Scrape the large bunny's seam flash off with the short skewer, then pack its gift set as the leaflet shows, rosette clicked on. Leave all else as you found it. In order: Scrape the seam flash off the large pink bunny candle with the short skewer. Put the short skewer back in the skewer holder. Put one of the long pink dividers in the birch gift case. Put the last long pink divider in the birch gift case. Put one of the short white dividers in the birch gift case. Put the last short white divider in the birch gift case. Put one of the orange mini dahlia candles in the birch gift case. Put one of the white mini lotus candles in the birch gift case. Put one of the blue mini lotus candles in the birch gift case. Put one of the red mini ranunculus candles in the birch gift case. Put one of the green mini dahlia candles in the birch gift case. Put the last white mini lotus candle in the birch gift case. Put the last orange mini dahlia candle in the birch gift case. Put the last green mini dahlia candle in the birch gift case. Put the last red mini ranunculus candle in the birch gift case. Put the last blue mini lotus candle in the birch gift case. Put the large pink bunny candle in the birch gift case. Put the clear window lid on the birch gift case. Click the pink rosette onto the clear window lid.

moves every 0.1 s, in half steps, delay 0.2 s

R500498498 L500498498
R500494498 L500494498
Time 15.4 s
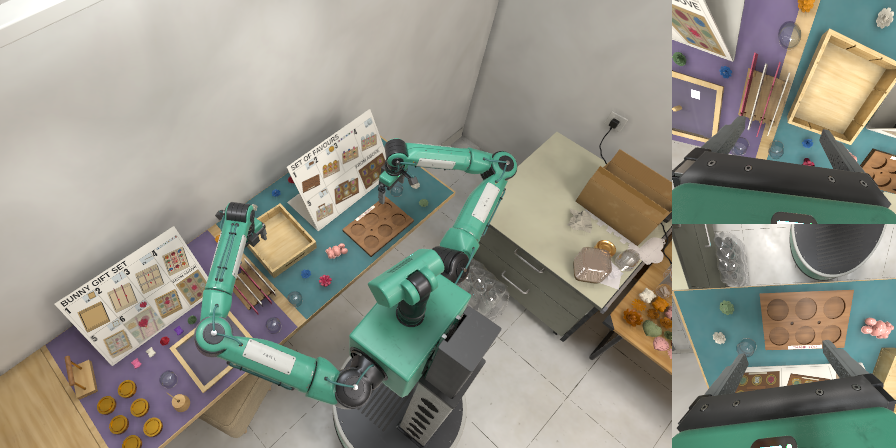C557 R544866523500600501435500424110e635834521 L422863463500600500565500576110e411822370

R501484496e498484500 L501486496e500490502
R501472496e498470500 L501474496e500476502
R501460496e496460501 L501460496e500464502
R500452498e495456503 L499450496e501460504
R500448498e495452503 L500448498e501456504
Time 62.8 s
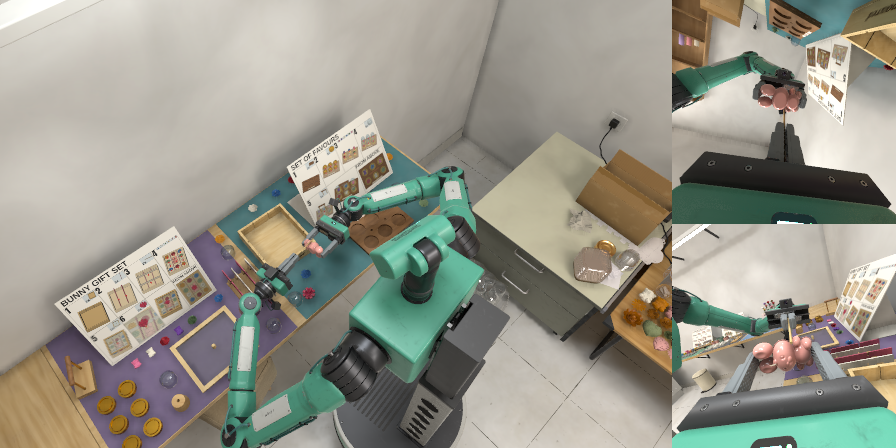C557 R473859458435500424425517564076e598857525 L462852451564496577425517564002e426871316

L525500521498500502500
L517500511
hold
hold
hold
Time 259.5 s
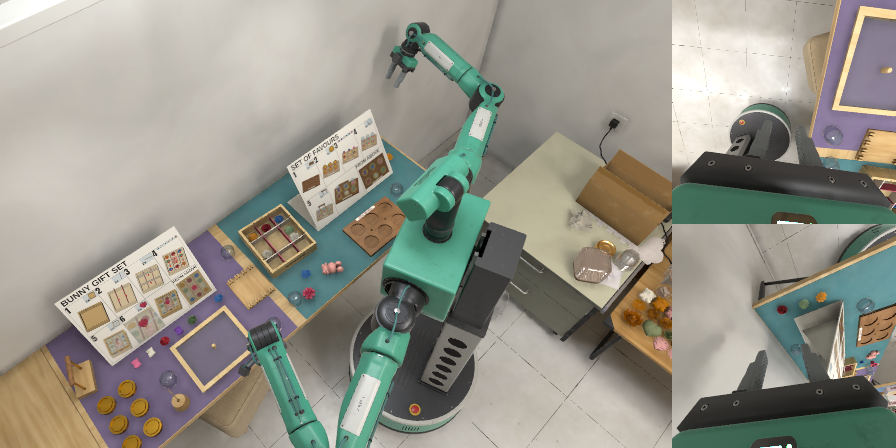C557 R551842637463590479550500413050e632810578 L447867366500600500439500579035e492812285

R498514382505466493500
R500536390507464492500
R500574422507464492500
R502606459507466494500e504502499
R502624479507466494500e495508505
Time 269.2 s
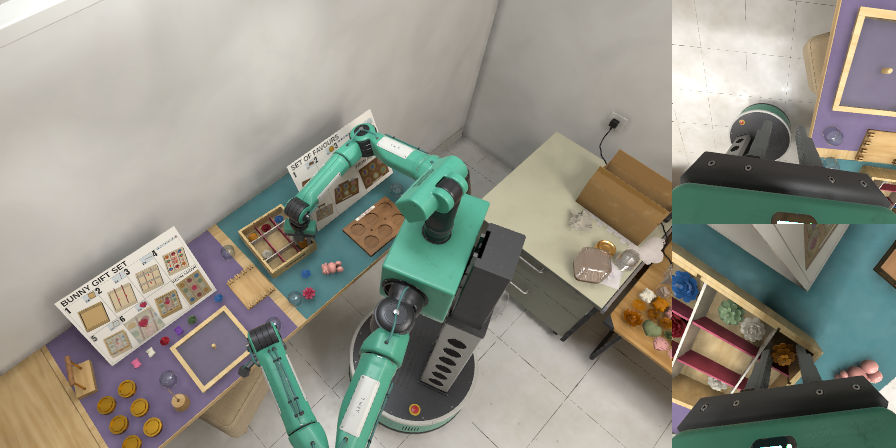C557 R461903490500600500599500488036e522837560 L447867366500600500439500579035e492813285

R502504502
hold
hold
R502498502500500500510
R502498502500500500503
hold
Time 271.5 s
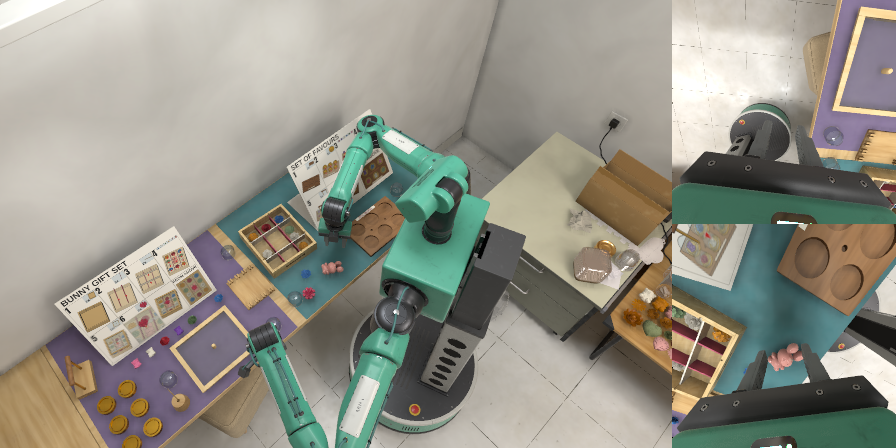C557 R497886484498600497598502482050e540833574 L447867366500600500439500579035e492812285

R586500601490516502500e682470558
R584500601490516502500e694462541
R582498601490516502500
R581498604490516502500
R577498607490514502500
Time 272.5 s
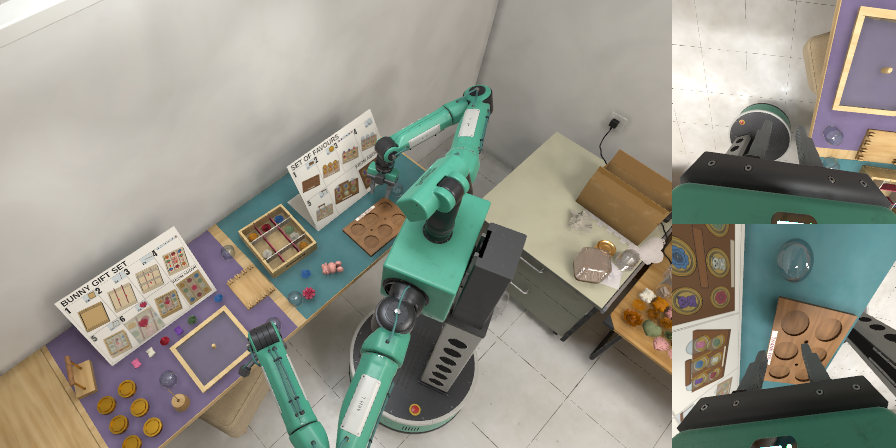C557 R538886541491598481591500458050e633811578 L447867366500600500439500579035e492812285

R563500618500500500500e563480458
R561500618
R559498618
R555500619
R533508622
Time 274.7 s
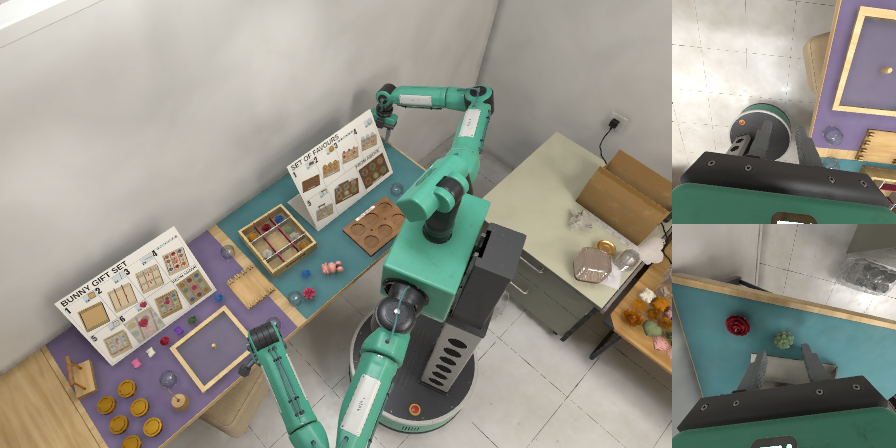C557 R541896614491598481591500458050e624815582 L447867366500600500439500579035e492813285

hold
R499512496
R499528494
R498540492
R496544491500500500500e483506508
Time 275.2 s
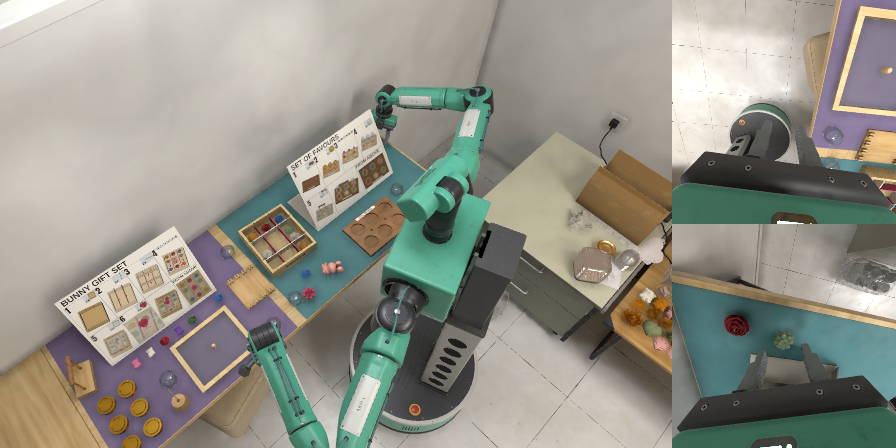C557 R540901613491598481591500458050e623816582 L447867366500600500439500579035e492813285

R496538491e483502508
R498528492
R501514496
hold
hold
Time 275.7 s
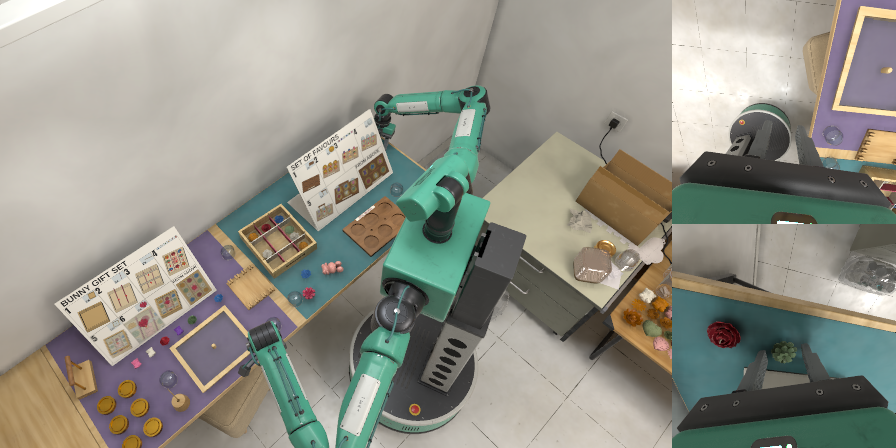C557 R539908612491598481591500458050e620817583 L447867366500600500439500579035e492812285

R502498498500500500460
R502498498500500500460
R502498498500500500460
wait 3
R502492502
R502484502
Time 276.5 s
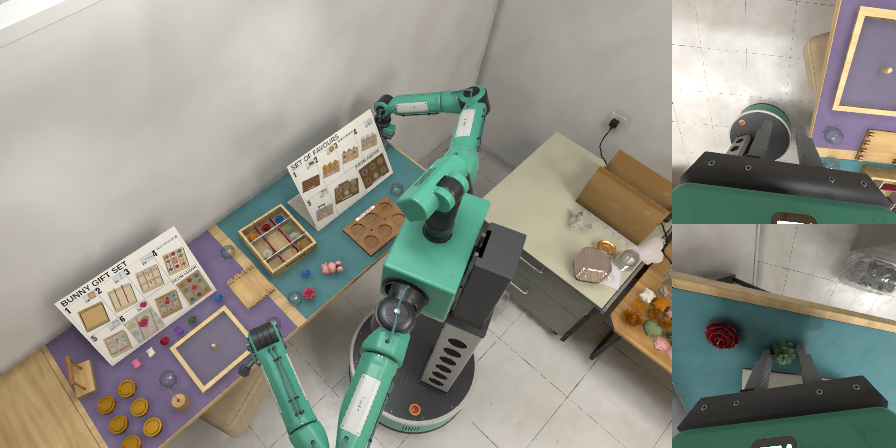C557 R539908611491598481591500458036e620817583 L447867366500600500439500579035e492812285

R503474504
R505466503
R514460491
R527454474
R542442459
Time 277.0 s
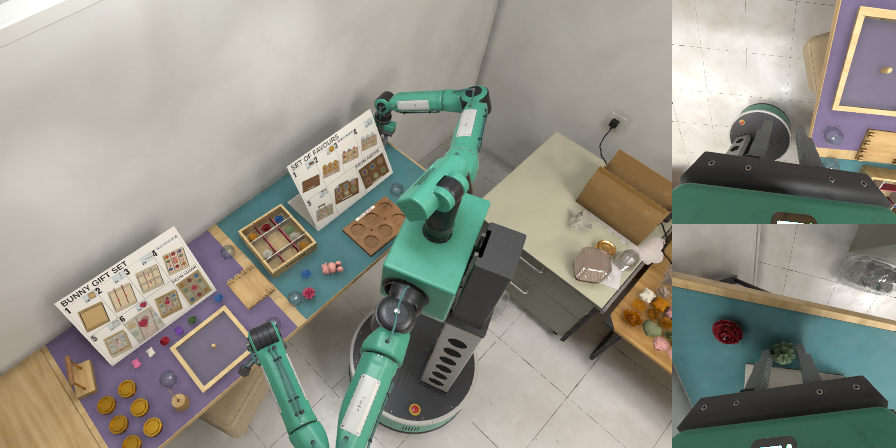C557 R541902612491598481591500458036e624815582 L447867366500600500439500579035e492812285

R551428449
R552416438
R550412424
R532418410500496498500
R509430398502494498500
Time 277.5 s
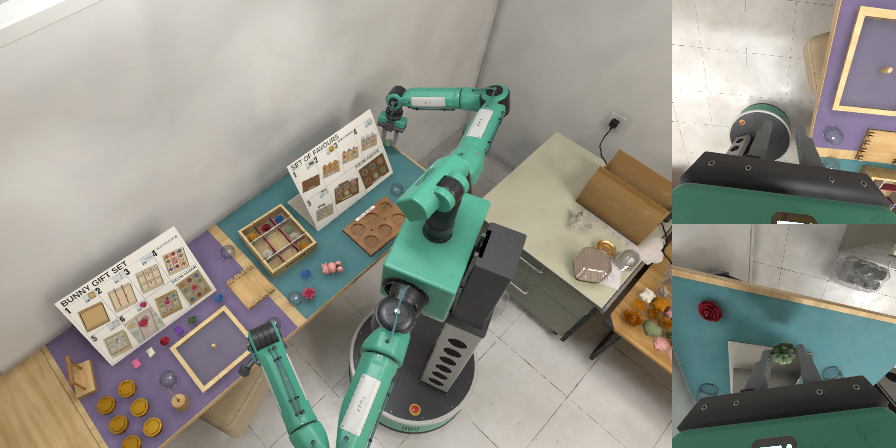C557 R552885600491598482591501458036e642807573 L447867366500600500439500579035e492812285

R480448392505490497500
R454466389507486496500
R437482393507484496500
R427494397508484498500
R422500400508486498500
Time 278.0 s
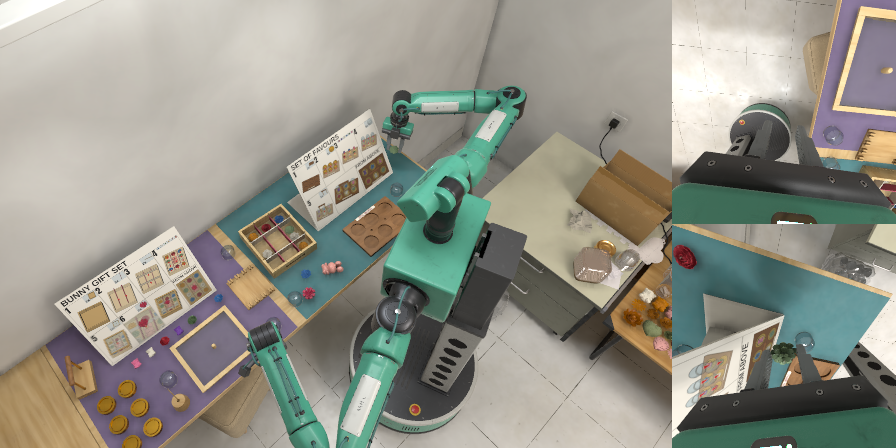C557 R546871570495599487594500467036e642807573 L447867366500600500439500579035e492812285

R422500402508486498500
R421498404508486498500e370536552
R421498404510486498500e354530545
R419498406510486498500
R417498407508488498500
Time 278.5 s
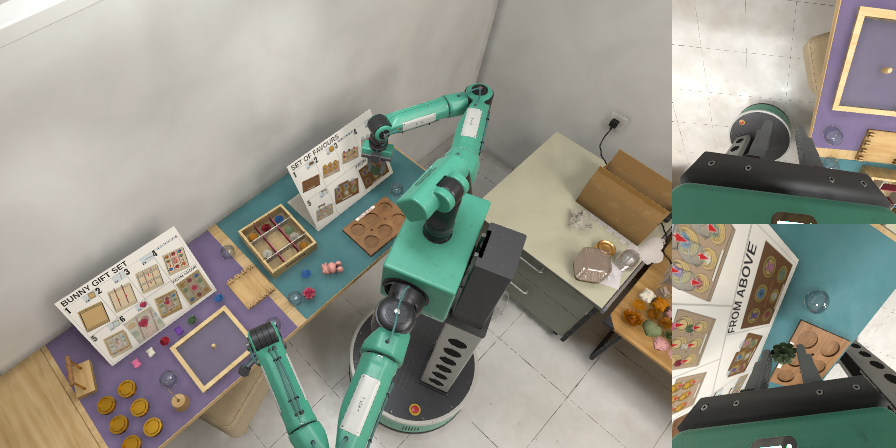C557 R525871544498600495598501479036e610816586 L447867366500600500439500579035e492812285

R413498408506488499500
R412498410506490499500
R412500410e340516476
R410500410e352512465
R408498413e360510454
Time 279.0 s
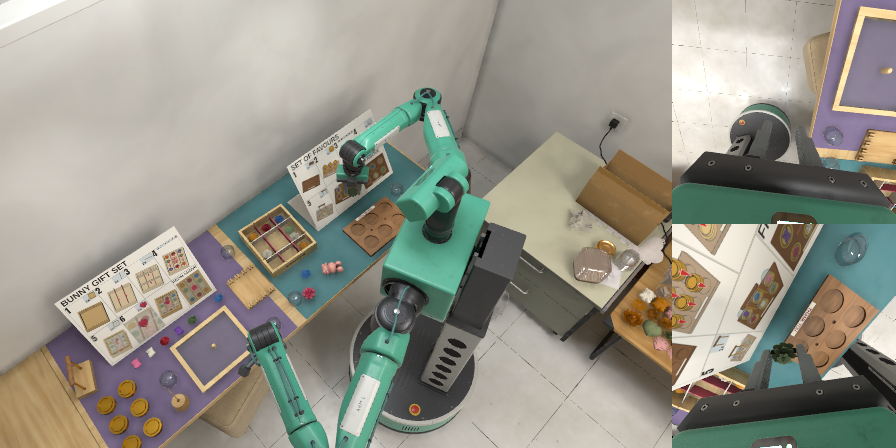C557 R504871521500600500599500488036e566823585 L447867366500600500439500579035e492812285

R409498415e368508444
R407498417
R405498418
R402498420
R400500423
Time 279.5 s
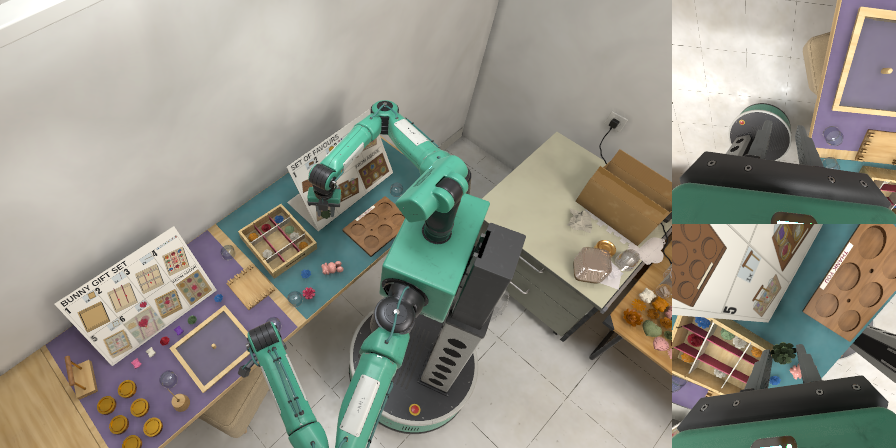C557 R479871498501600500599499488036e531824570 L447867366500600500439500579035e492813285

R396508432
R393520447
R388534472
R387548497
R397558524
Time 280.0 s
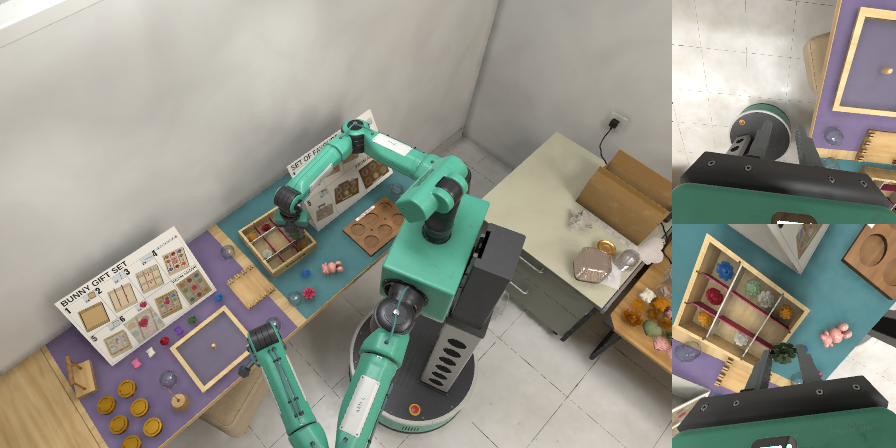C557 R451874479501600501599499488036e509826548 L447867366500600500439500579035e492813285

R407562542
R424556546
R440548543
R458536533
R475524526
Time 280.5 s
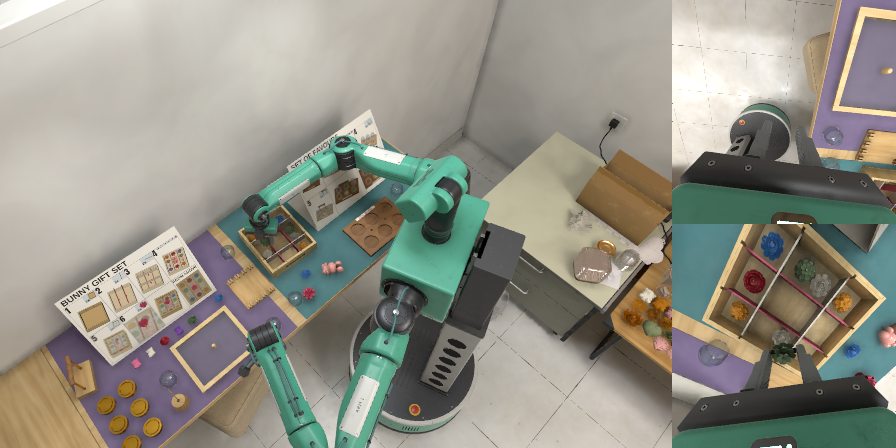C557 R426889485501600500599499488036e502831537 L447867366500600500439500579035e492813285

R489510517
R498502509
hold
hold
hold
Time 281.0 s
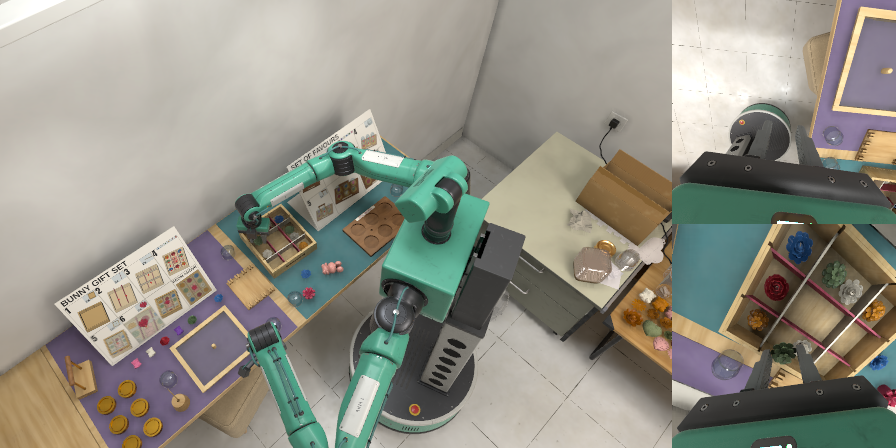C557 R420893489500600501599500488036e502832535 L447867366500600500439500579035e492813285

hold
hold
R505498503
hold
R505498503
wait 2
R504510501
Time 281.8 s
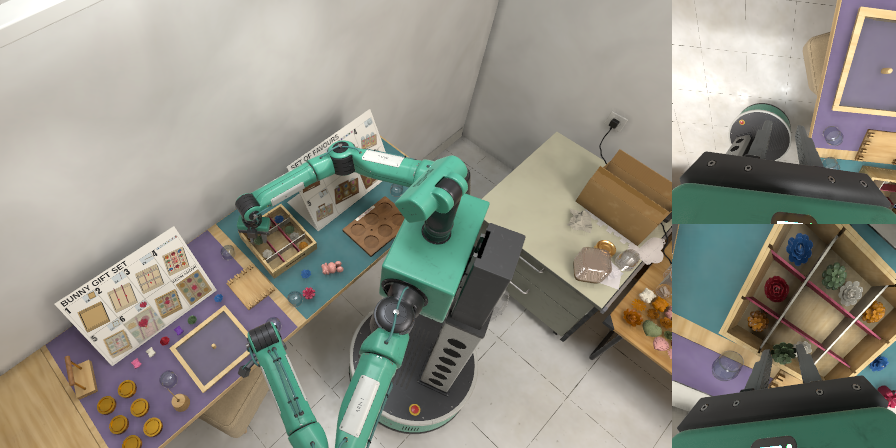C557 R421893490500600501599500488036e502832536 L447867366500600500439500579035e492813285

R507522503
R507532503498500500500
R504536499
R502534500
R502528500
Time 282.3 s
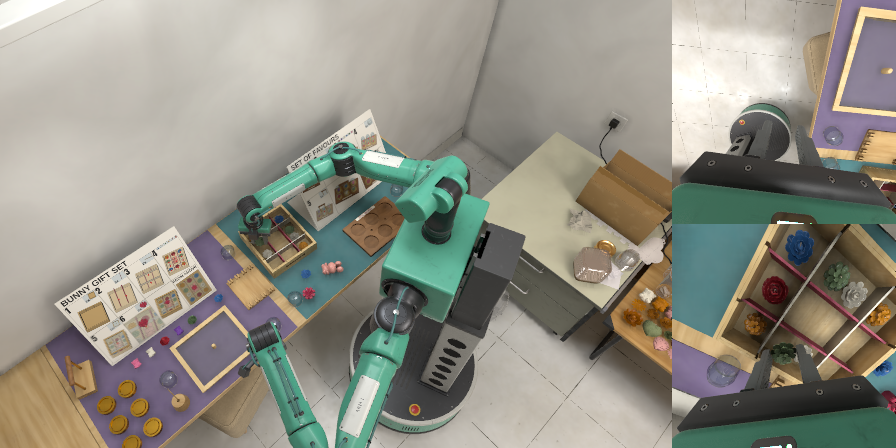C557 R421899490500600500599500488036e503835535 L447867366500600500439500579035e492813285

R502516500
hold
R502498502
hold
R502498502500500500510
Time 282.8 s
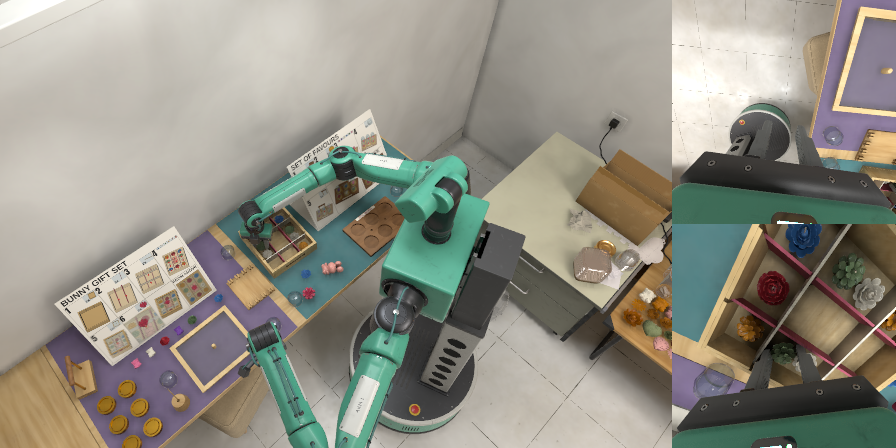C557 R421904490500600500599500488036e503837534 L447867366500600500439500579035e492813285

R502498502500500500503
hold
hold
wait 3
R502488500500500500496
R502476500
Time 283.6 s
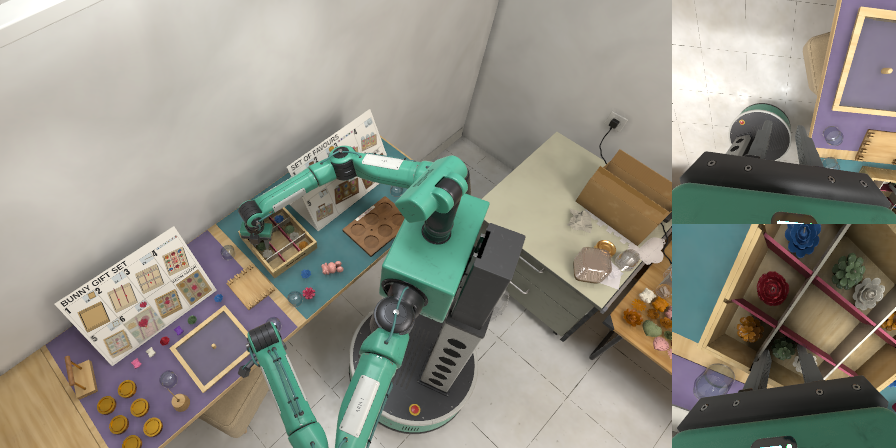C557 R421904490500600500599500488039e503837534 L447867366500600500439500579035e492813285

R502460500
R504448501
R504434501
R502420502500500500515
R502398500
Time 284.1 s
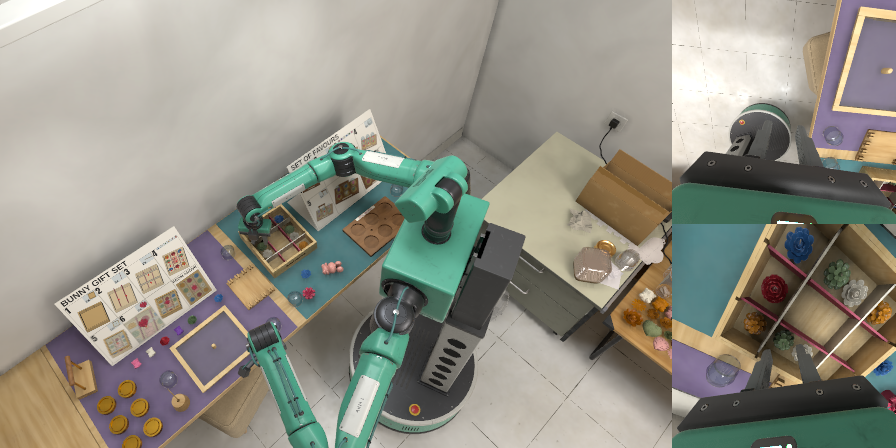C557 R421893490500600500599500488035e502832536 L447867366500600500439500579035e492813285

R502380502498500500500
R504372501
R505368503
R510368510
R521372522
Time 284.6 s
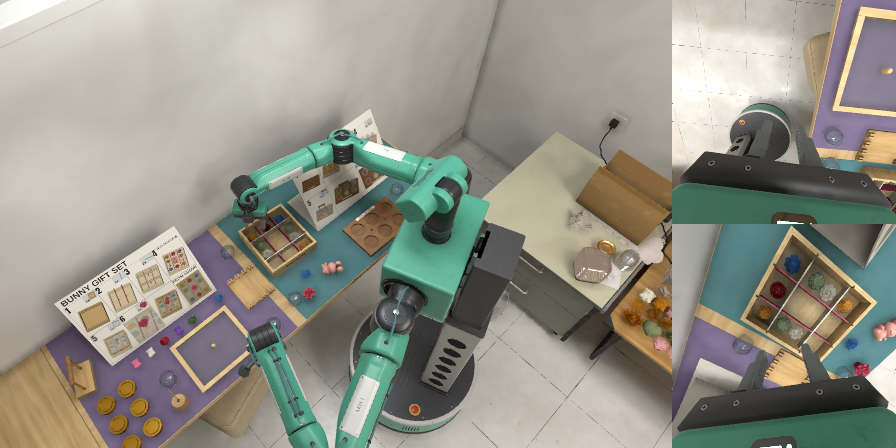C557 R421859490500600499599500488050e501817538 L447867366500600500439500579035e492813285

R538388545498502500500
R555406568e545440560
R572438589e566452580
R580464600498500500500e577470586
R583488605498500498500e589474586
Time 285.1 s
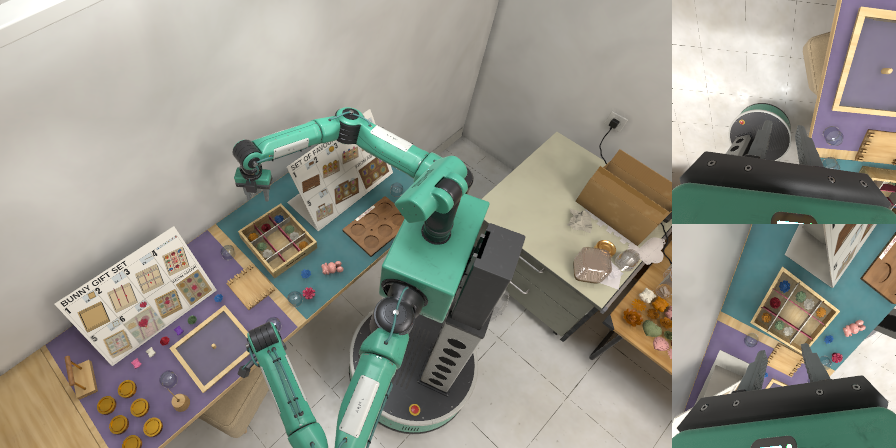C557 R434835506499600498599501487050e511801552 L447867366500600500439500579035e492812285

R583496605
R585498605498502498500
R585500605
R584502607
R583500605
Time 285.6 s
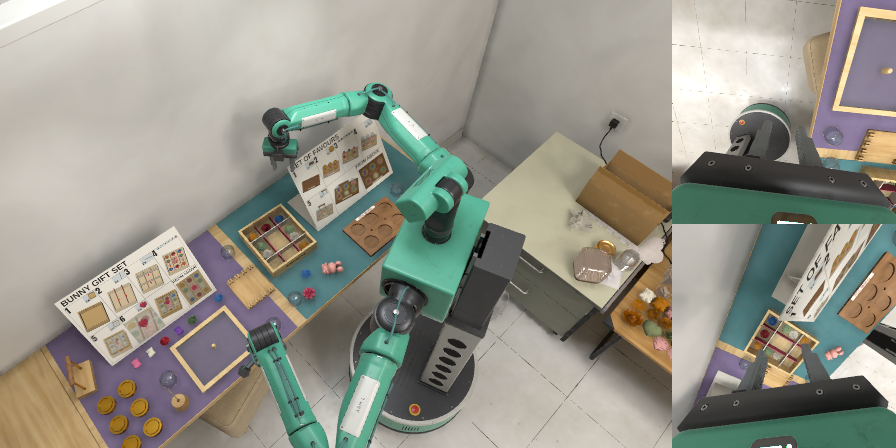C557 R453834531499600496599500486050e536799573 L447867366500600500439500579035e492813285

R585500605
R585500605498502500500
R583500605
R583498605e593506524
R583498603e592504518
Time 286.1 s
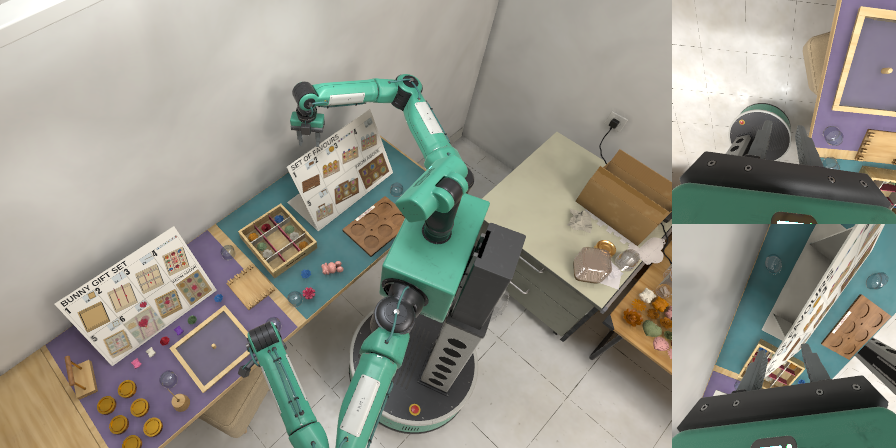C557 R477834563499600495599501485050e563803585 L447867366500600500439500579035e492813285

R582498601e588504512
R583500603498500500500
R581498604
R583498603
R583500603500502500500
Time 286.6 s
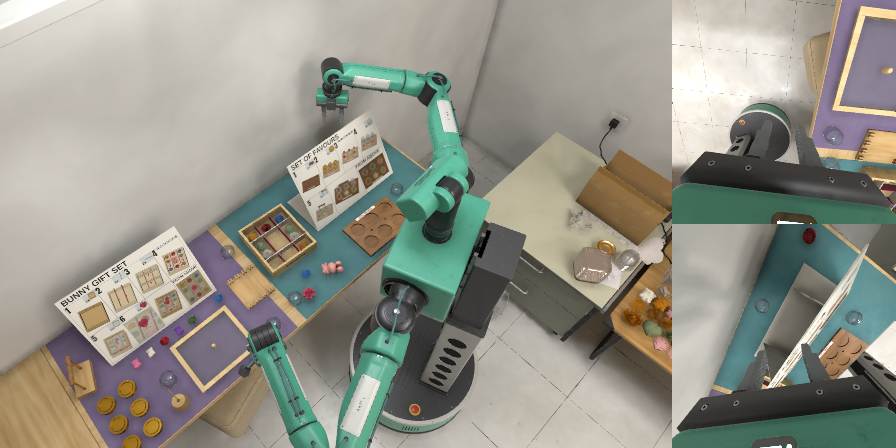C557 R496834588499600494599501485050e587805588 L447867366500600500439500579035e492812285

R582506601
R580514602
R575536595500502500500
R567562586
R553590569
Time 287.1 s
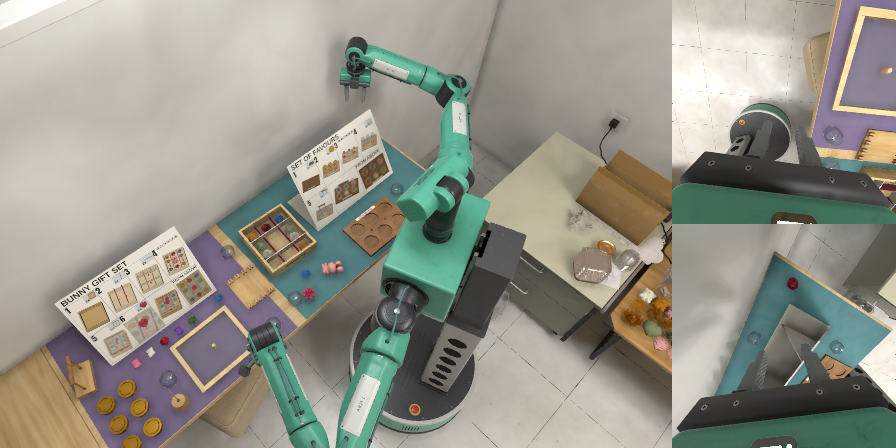C557 R519840618498600493599500484050e602808587 L447867366500600500439500579035e492812285

R539608549498500500500
R525620530
R516626517500502500500
R512626510
R510622510
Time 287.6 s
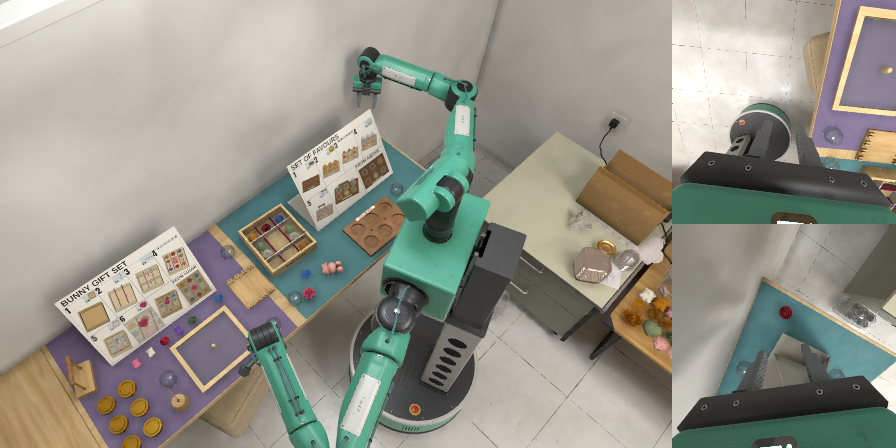C557 R527871628499600492599499483050e608814586 L447867366500600500439500579035e492812285

R508606509500500502500
R508588507
R505560503500502502500e488510502
R502540502500502500500e486502503
R502518500e490502502
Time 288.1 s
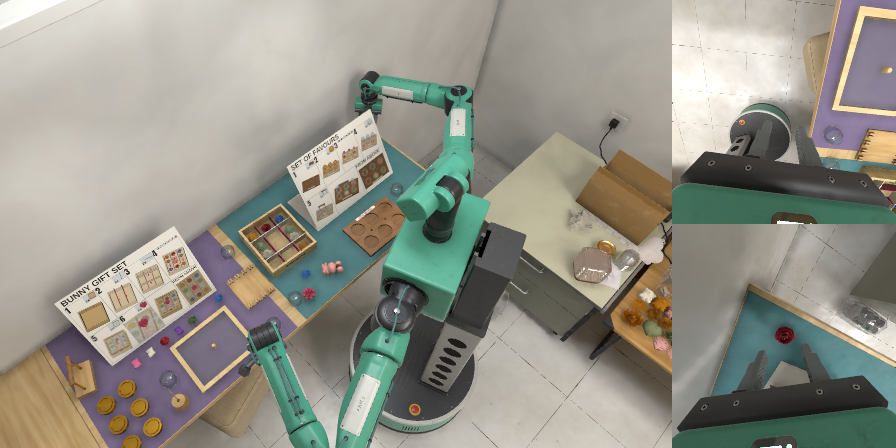C557 R529895631498600491598500483050e607819587 L447867366500600500439500579035e492812285

hold
hold
hold
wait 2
R499496496
hold
